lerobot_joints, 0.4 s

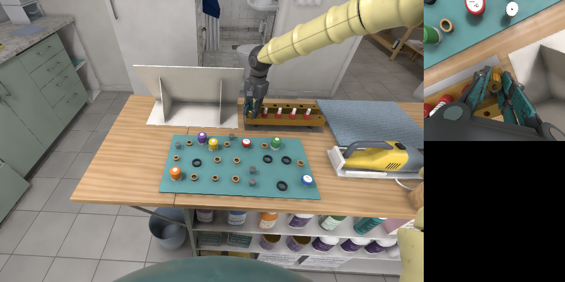R joints 126 23 30 90 -49 -53 81, 829 -203 80, 0 0 -100, 73 69 1, 24. Torso joints 652. Base. Camera 131 -4 622, 70 -3 -72, -4 -100 0
{"j1.pos": 125.6, "j2.pos": 23.2, "j3.pos": 29.9, "j4.pos": 90.2, "j5.pos": -48.6, "j6.pos": -53.3, "j7.pos": 81.4, "grip.pos": 22, "t1.pos": 651.8, "forward.pos": 0.0, "left.pos": 0.0, "turn_left.pos": 0.0}

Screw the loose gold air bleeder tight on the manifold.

{"j1.pos": 128.4, "j2.pos": 17.4, "j3.pos": 22.3, "j4.pos": 90.1, "j5.pos": -38.7, "j6.pos": -49.1, "j7.pos": 115.0, "grip.pos": 0, "t1.pos": 652.5, "forward.pos": 0.0, "left.pos": 0.0, "turn_left.pos": 0.0}
